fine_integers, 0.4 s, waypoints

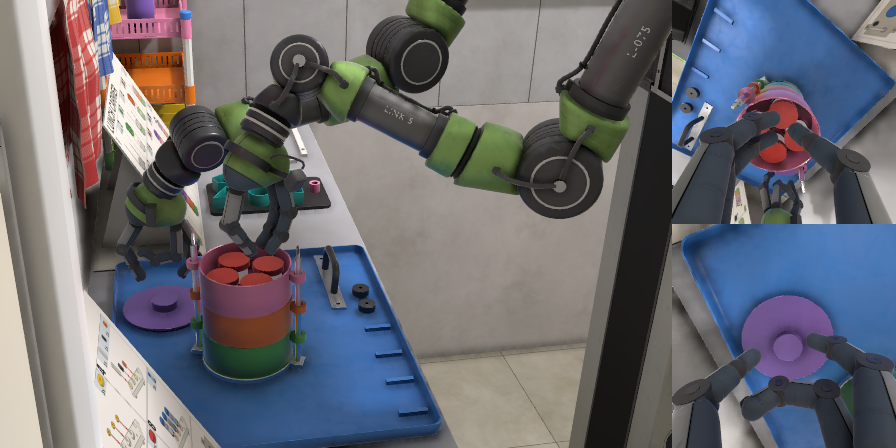R 686 -121 69, 0 0 -100, -98 18 0, 20, tips 0 -32 145, 12 31 147, -12 -22 98. L 554 77 213, 0 0 -100, 87 49 0, 8, tips 0 13 146, 12 -12 147, -12 -13 147. Base. Camera 660 1103 761, -18 -87 -45, -98 19 2
68611,-12121,6850,-20167,24083,3,1957,0,-3243,14516,1152,3054,14660,-1151,-2205,9768,55365,7680,21296,-15865,-27066,-15,841,0,1290,14556,1151,-1230,14664,-1152,-1293,14694,0,0,0

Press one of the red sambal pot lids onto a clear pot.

68571,-12071,6797,-20189,24052,49,1931,0,-3248,14511,1151,3065,14654,-1151,-2216,9801,55922,6950,19656,-15725,-27190,-39,0,0,288,14116,1151,-411,14355,-1151,-437,14388,4,-1,0
